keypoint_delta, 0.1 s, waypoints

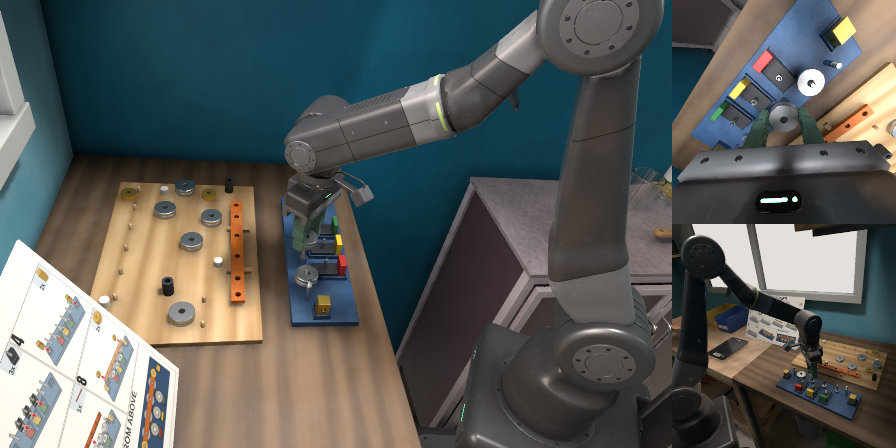R 46 577 637, 0 100 0, -53 0 -85, 39. Base. Camera 1509, 11 64 76, 99 -17 0

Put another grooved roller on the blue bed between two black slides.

R500512500493500491504500507 B501499500
